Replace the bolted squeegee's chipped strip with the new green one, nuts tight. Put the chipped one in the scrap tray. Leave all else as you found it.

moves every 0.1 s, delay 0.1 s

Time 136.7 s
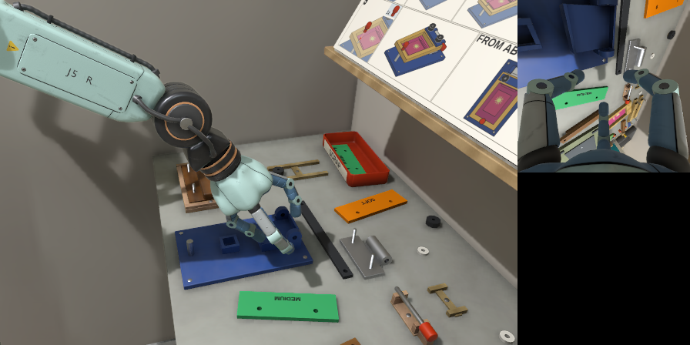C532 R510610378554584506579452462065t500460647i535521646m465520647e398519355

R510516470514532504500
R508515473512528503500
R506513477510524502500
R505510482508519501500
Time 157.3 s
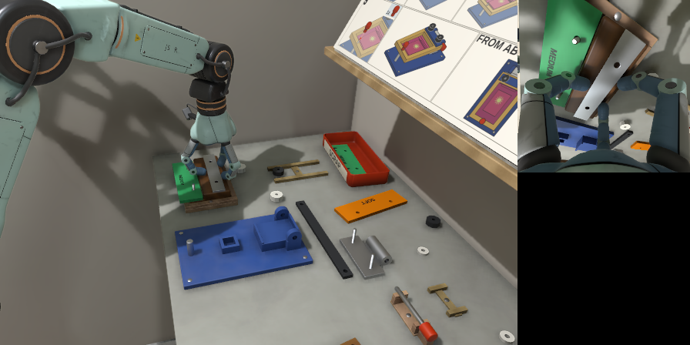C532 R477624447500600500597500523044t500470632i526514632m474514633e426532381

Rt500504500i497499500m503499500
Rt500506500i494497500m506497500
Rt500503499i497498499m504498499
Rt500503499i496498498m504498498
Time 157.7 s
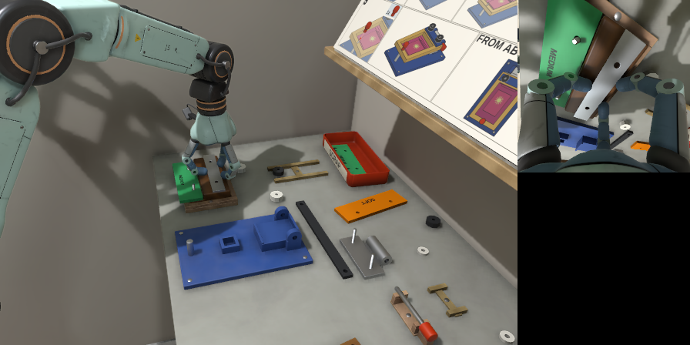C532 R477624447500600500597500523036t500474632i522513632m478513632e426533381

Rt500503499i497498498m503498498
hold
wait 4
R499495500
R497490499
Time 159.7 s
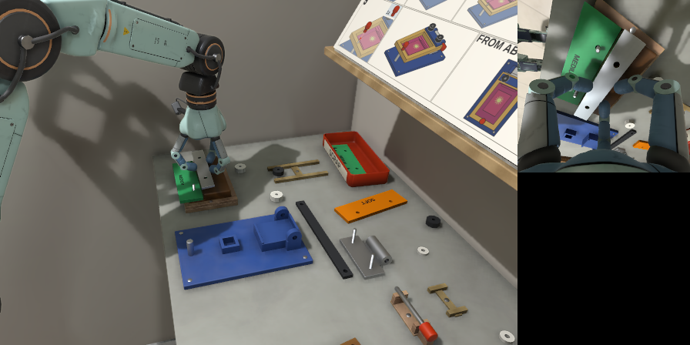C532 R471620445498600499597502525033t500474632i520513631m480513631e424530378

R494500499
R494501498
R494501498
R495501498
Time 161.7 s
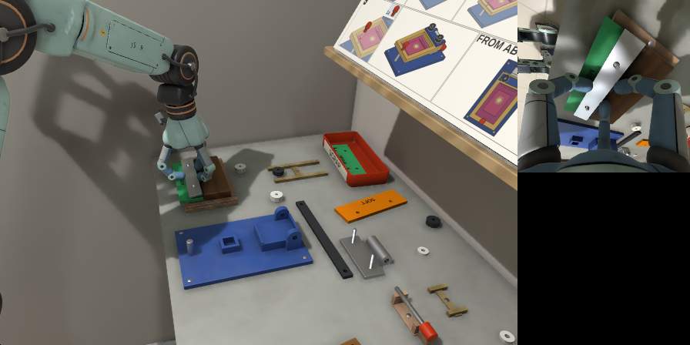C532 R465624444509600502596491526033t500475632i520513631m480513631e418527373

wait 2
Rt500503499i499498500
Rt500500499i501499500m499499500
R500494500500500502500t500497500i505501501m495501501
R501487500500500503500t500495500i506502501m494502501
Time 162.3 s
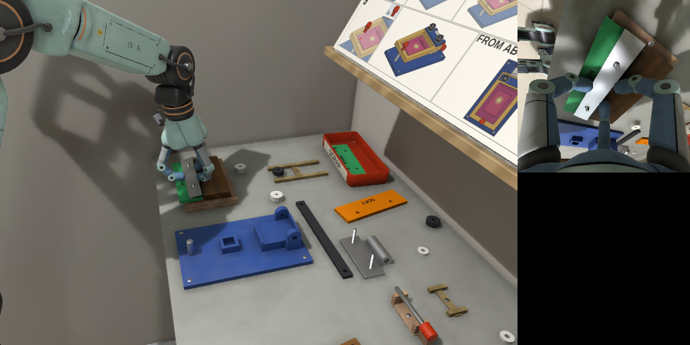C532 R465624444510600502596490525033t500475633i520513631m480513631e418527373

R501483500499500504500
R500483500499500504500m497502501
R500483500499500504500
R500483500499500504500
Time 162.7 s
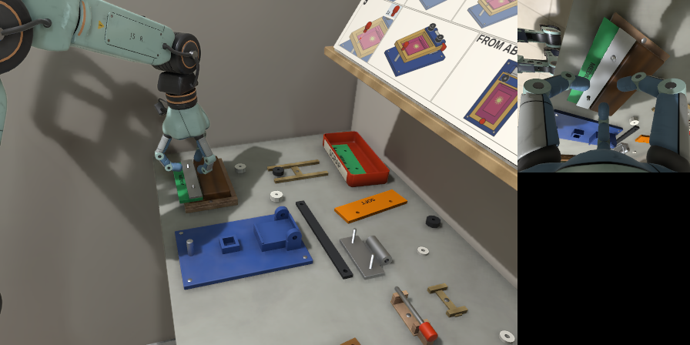C532 R465618444504600501597496525043t500470633i526515632m475515632e418526372

R500490500499500503500
hold
R501500500
hold
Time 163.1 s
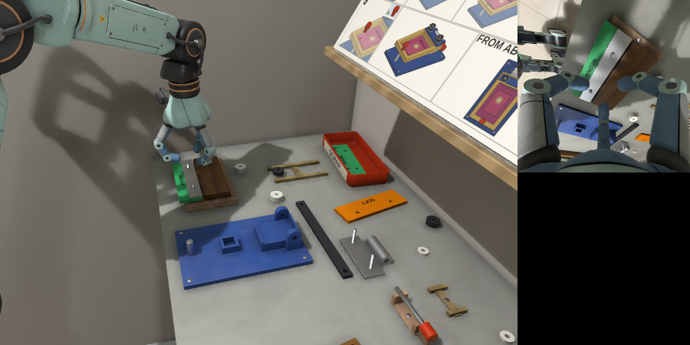C532 R465613444500600500597500525044t500469633i526515632m474515633e419527372

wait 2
Rt500499502i502501502m498501502
Rt500488510i511507510m489506510
Rt500470515i528516516m472516515
Rt500457512i537522513m463521512
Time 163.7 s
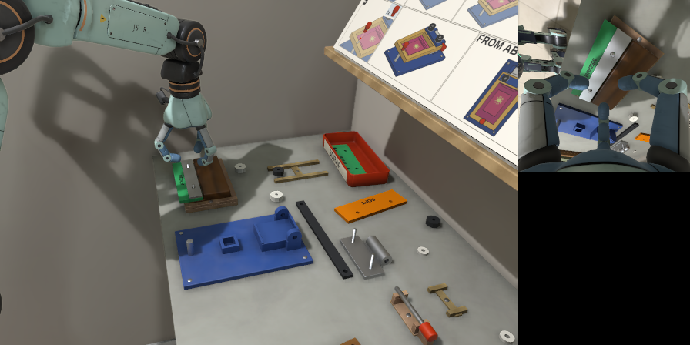C532 R465613444500600500597500525050t500467636i528516635m472516635e419527372

Rt500461505i534519505m466520505
Rt500475499i522512499m478513499
Ri510506498
Rm497502499
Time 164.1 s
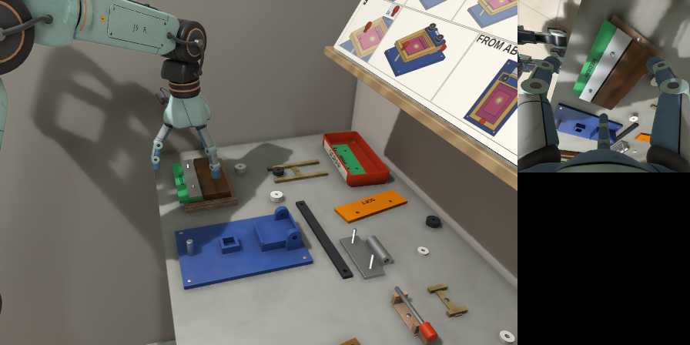C532 R465613444500600500597500525142t500420647i569540647m431540647e419527372

hold
R502500501500498500500t500513500i490494500m510494500
R505500503500494500500
R507500505500491500500t500512500i491494500m510494500
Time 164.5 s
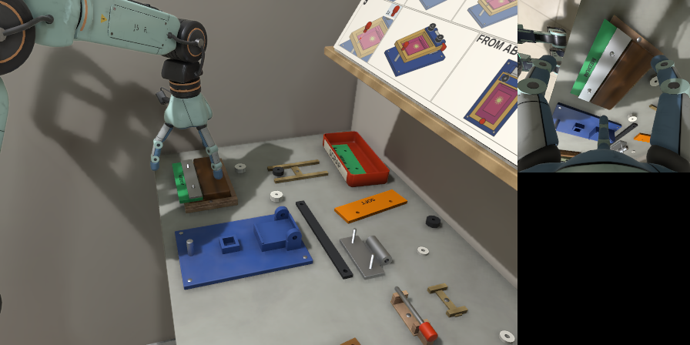C532 R466613444500600500596500528136t500424647i566538647m434538647e419527373

R508500506500490500500t500507499i491495499m509495499
R508500506500490500500t500505500i491495500m510494500
R508500506500491500500t500505500i491495500m510494500
R508500506500491499500t500505500i490494500m511494500
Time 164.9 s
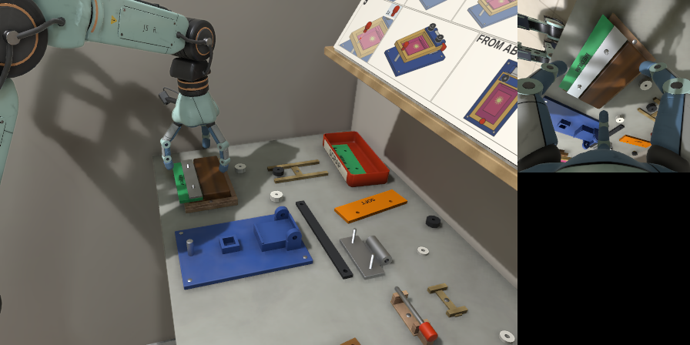C532 R470613447500600500590500543108t500436647i553531647m448530647e421529376

R508500506500491499500t500507500i490495500m510494500
R508500506500490500500t500508500i490495500m510494500
R508500506500490500500t500508500i490494500m510494500
R508500506500491500500t500508500i490494500m510494500
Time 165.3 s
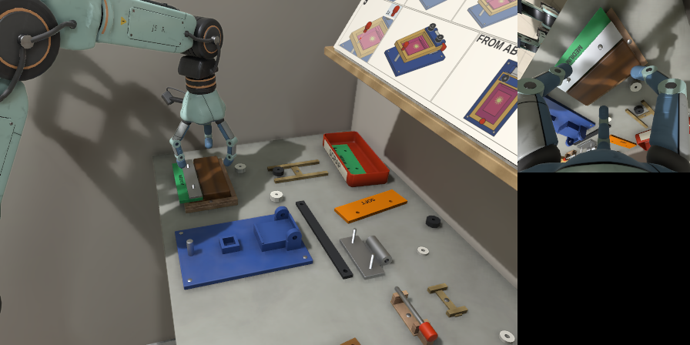C532 R473613449500600500584499555088t500443647i544525647m458524647e423530378

R508500506500491500500t500508500i490494500m510494500
R508500506500490500500t500508500i489494500m510494500
R508501505500491500500t500511500i490494500m509495500
R508501505501491499500t500512500i495497500m505497500
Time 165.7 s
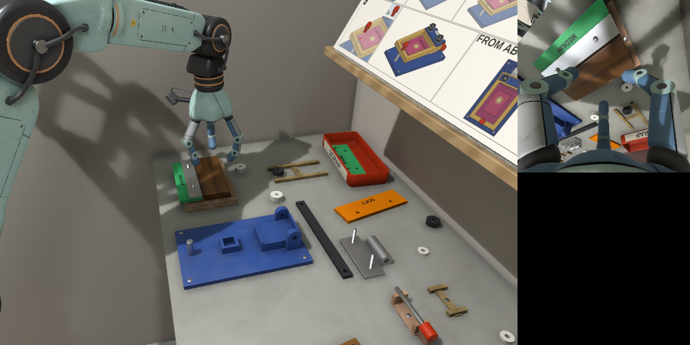C532 R477613452500600500574500567061t500454647i530518647m470517647e426533382

R508500506501490499500t500512500i496498500m503498500
R507501506500490500500t500506500
R508502506500490500500t500503499i493496498m507496498
R508502506500490500500t500505500i499499500m501500500
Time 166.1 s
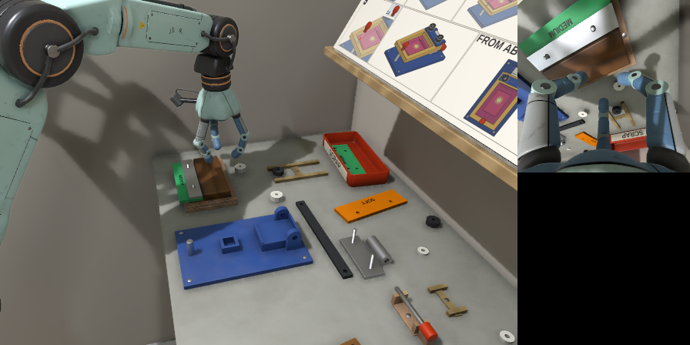C532 R480614454501600501563499578048t500465647i526515647m474515646e428535384

R508502506500490500500t500505499i494497498m505497498
R508503506500490500500t500504501i502501501m497502501
R508503505500491500500t500501500
R508503505500490500500m497502501
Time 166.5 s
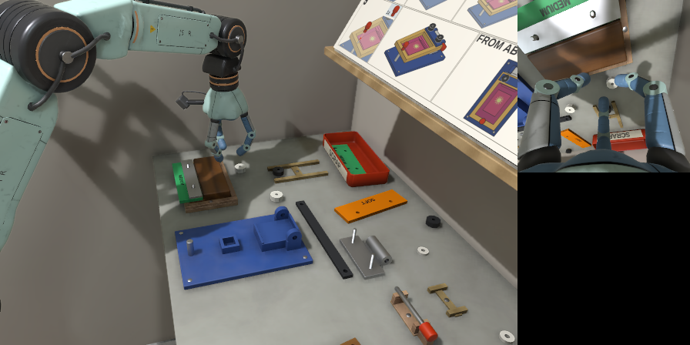C532 R484615457500600501551499586043t500469647i524514646m475514646e431538387

R507503505500490500500i502501500
R507504506499490500500
R507505506499490500500
R507505505500491500500
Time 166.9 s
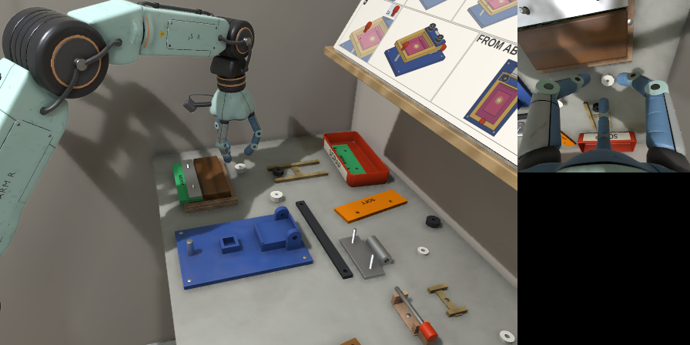C532 R487617459500600500537500593045t500469647i526515647m474515647e433541390

R507504505500491500500
R507505505500490500500
R508506505500490500500
R506504504500493500500
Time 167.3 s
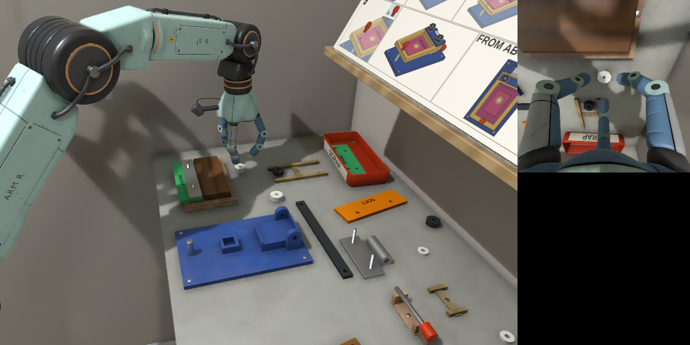C532 R490619461499600500524500597045t500469646i526515647m474515647e435544392

R502501502500497499500
R500500500
R500500499500500500500
R500500500
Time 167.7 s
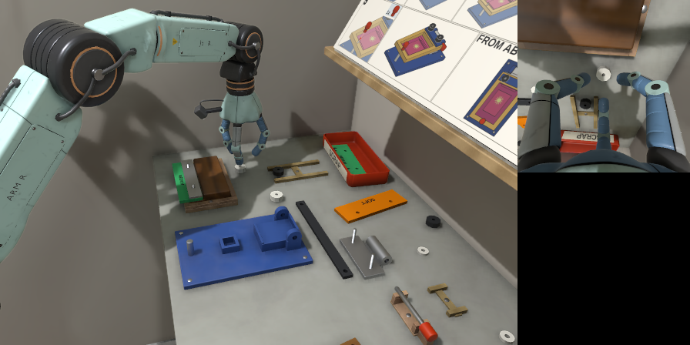C532 R491619461500600500519500598045t500469646i526515647m474515647e436545394

hold
R499503500
R497509499
R497513498
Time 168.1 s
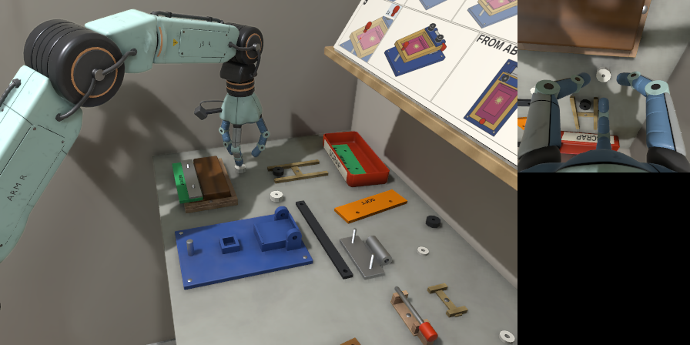C532 R491620461500600500520500598045t500469646i526515647m474515647e436545394

R497514498
R498514499
R499513500
R500509500
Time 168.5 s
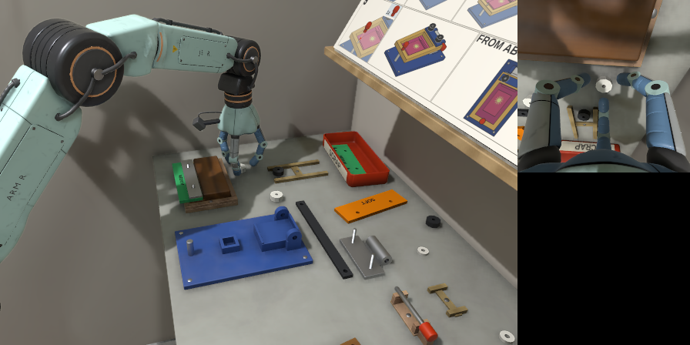C532 R489627461500600500520500598045t500469647i526515647m474515647e436545394

R500505500
hold
hold
Rt500505500i496498500m504498500
hold
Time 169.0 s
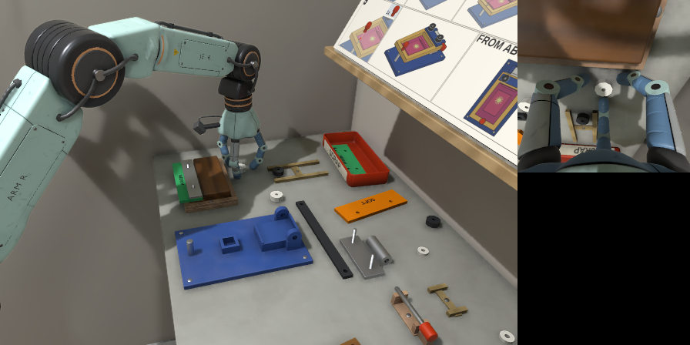C532 R489628461500600500520500598045t500469647i526515646m474515646e436545394

Rt500505500i496498500m504498500
Rt500505500i496498500m504497500
Rt500505500i496498500m504497500
Rt500505500i496498500m504497500
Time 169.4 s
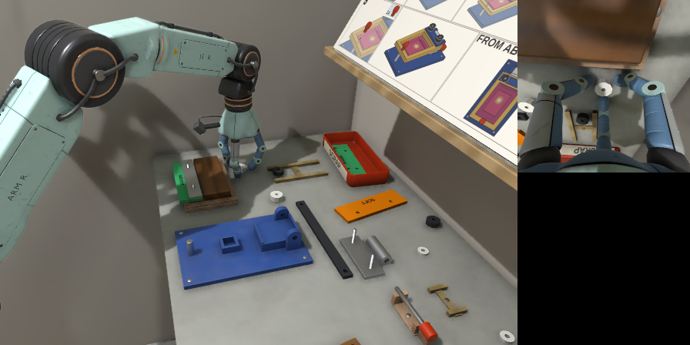C532 R489628461500600500520500598032t500477646i521512646m479512647e436545394

Rt500505500i496498500m504498500
Rt500505500i496498500m504498500
Rt500505500i496498500m504498500
Rt500502500i496497500m504498500
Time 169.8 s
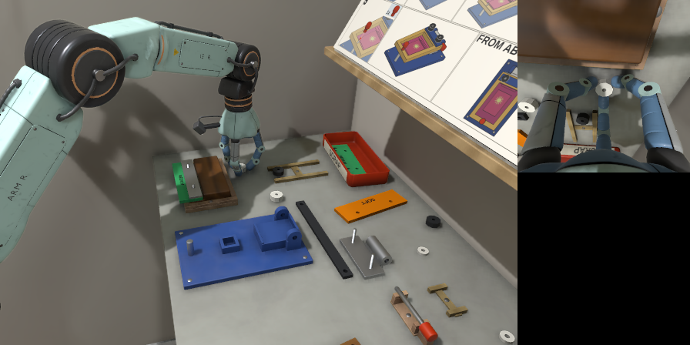C532 R489628461500600500520500598024t500482647i518511647m482510647e436545394

Rt500503498i496497498m504497498
Rt500508496i490494494m510494494
Rt500513494i484491491m516491491
Rt500513494m516491491
hold
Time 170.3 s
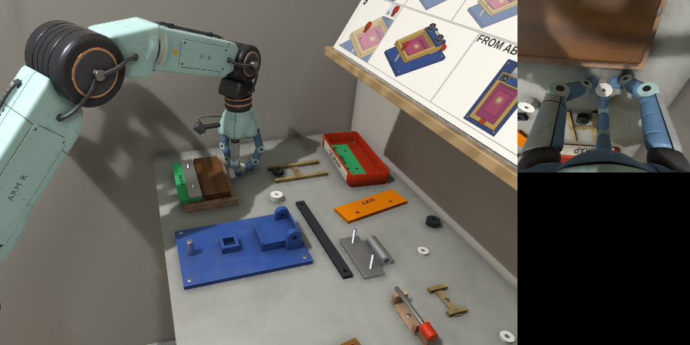C532 R489628461500600500520500598021t500483646i516510646m484509646e436545394

Ri486491492m515491492
hold
hold
R500491500
R500480500500499500500
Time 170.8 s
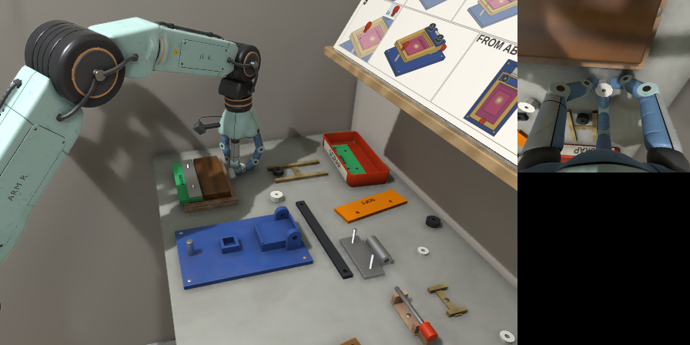C532 R489628461500600500520500598020t500483646i516510646m484509646e436545394

R497470499500494500500
R494467498500486500500
R487477497500470500500
R482490496499456500500
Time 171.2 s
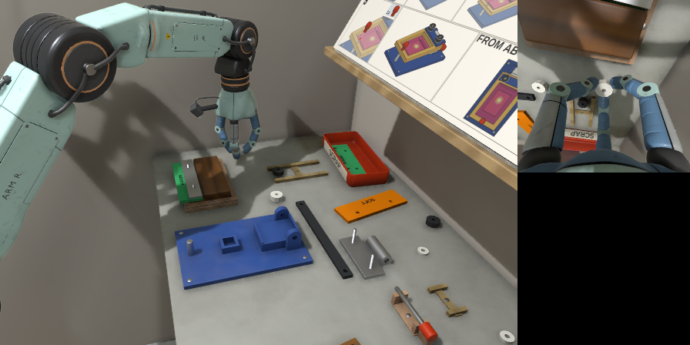C532 R487615460500600501495499600020t500483646i516510646m484509646e433541391

R479497495499450501500
R479498495499449501500
R479499495500449500500
R479499495500449500500
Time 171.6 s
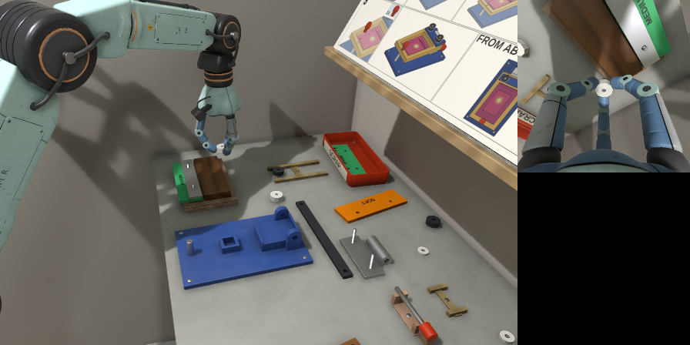C532 R477614458500600500428500569020t500483646i516510646m484509646e428536387

R479498495500449500500
R480499495500448500500
R480500495500450501500
R481500495500451500500
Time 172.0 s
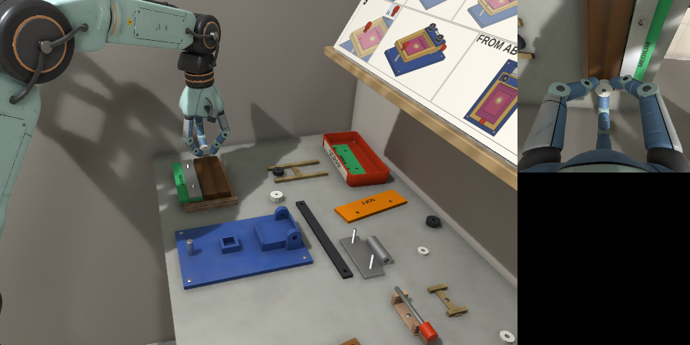C532 R468613456500600500400500498020t500483646i516510646m484509646e424532383

R483501495500455500500
R483503496499458500500
R486503497499464500500
R488503497500470501500
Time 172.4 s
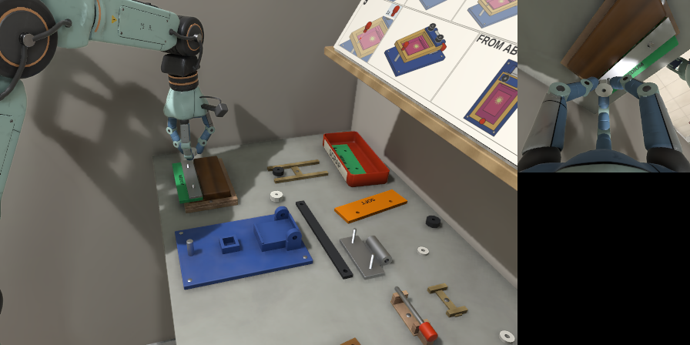C532 R462614455500600500417500444020t500483646i516510646m484509646e421530380

R491503498500477501500
R494502499500483500500
R497501499500491500500
hold
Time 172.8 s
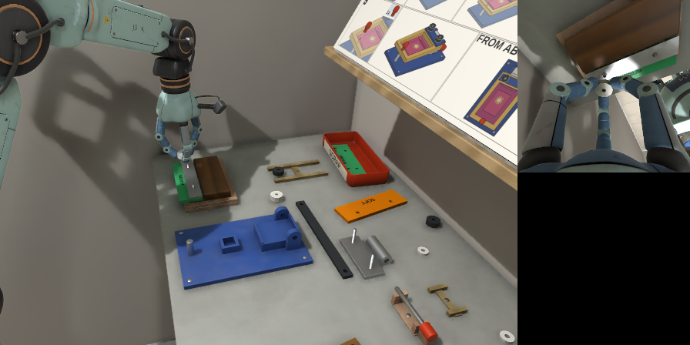C532 R458615454500600500439500421020t500483646i516510646m484509646e420529379

hold
R500500500500500500500
hold
R501501500
R503502500
R504503500m514490492
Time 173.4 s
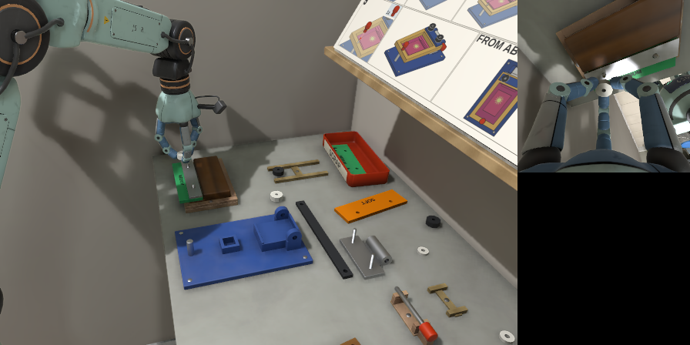C532 R458616454500600500440500420020t500483646i516510646m484509646e420529379

R504503500
R504503499
R503504499
R501504500
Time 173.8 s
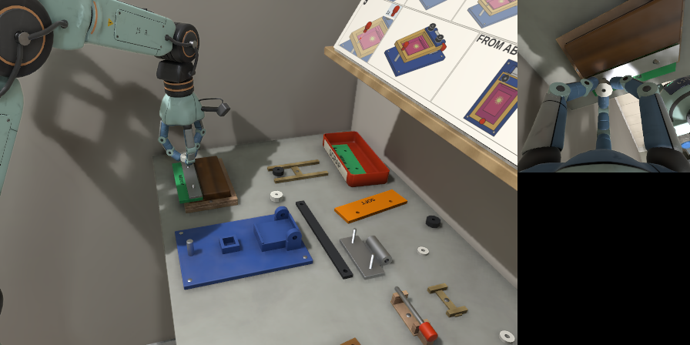C532 R460617454500600500439500420020t500483646i516510646m484509646e421530379

R501505500
R500505500
R500505500i487491493
R500504500
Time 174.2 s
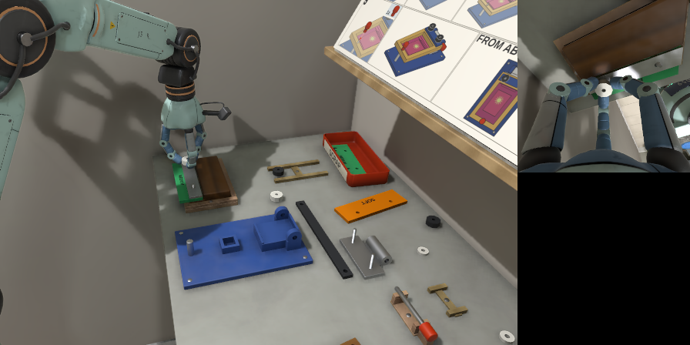C532 R460619454500600500440500420020t500483646i516510646m484509646e421530380

R500504500
hold
R500500500
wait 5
R500501500500523500500
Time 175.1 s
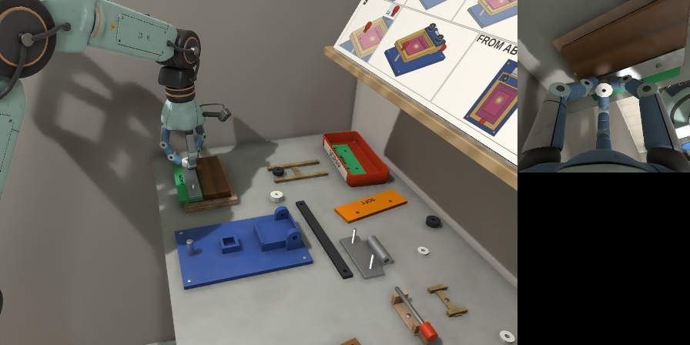C532 R460620454500600500440500420020t500483646i516510646m484509646e421530380

R500501500500547500500
R500500500500555500500
R500501500500556500500
R500501500500555500500
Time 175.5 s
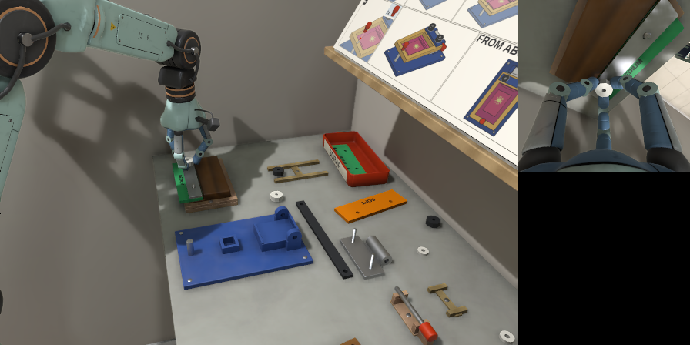C532 R460620454500600500403500475020t500483646i516509646m484509646e421530380

R500500500500555500500
R499501500500557500500
R499501500500557500500
R499501500500556500500
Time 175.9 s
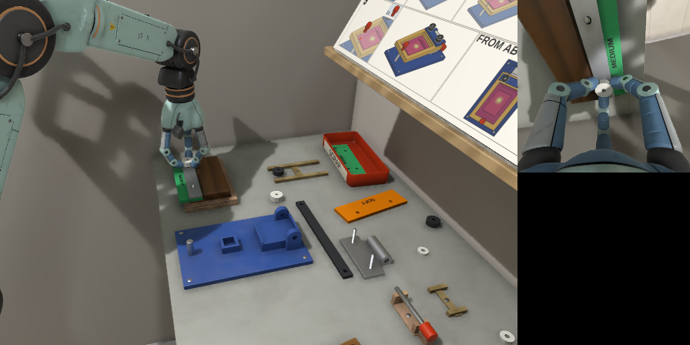C532 R460620454500600500417500556020t500483646i516509646m484509646e421530380

R499501500500555500500
R499501500500556500500
R500501501500557500500
R500501501501555500500
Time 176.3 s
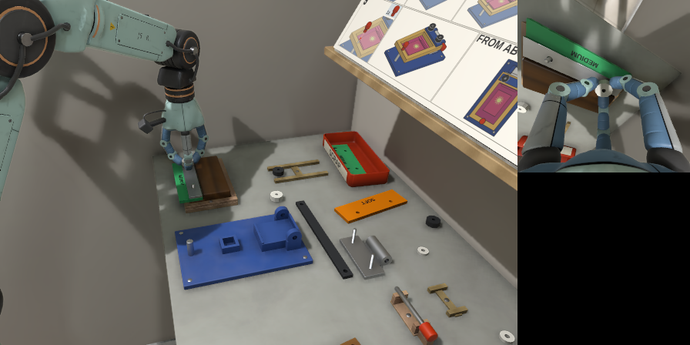C532 R460620454500600500487500599020t500483646i516509646m484509646e421530380

R500501501501556500500
R500501501500557500500
R500501501500555500500
R500501501501556500500
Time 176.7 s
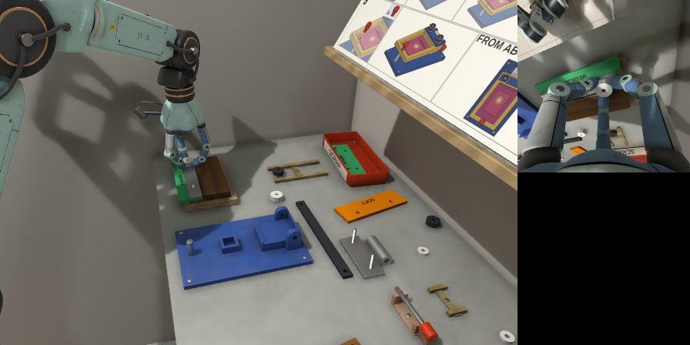C532 R460620454500600499566500575020t500483646i516509646m484509646e421530380

R500501501501556500500
R500501501500557500500
R500501501500556500500
R500501501500556500500
